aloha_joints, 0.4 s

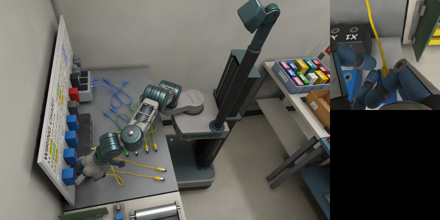R joints -16 -46 44 55 48 58 -30, 605 441 1006, 45 1 -90, 61 72 31, 42, tips 0 -31 128, -24 0 98, 0 30 157, -31 0 157. Torso joints 570. Base. Camera 415 835 1916, -15 -62 -77, -99 12 10
[-0.279, -0.806, 0.769, 0.956, 0.830, 1.018, -0.527, 0.26, 0.000, -0.031, 0.128, -0.024, 0.000, 0.098, 0.000, 0.030, 0.157, -0.031, 0.000, 0.157, 0.570, 0.000, 0.000, 0.000]

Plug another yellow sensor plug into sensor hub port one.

[-0.229, -0.914, 0.647, 1.098, 0.791, 1.069, -0.655, 0.27, 0.000, -0.031, 0.128, -0.023, 0.000, 0.098, 0.000, 0.031, 0.157, -0.031, 0.000, 0.157, 0.570, 0.000, 0.000, 0.000]
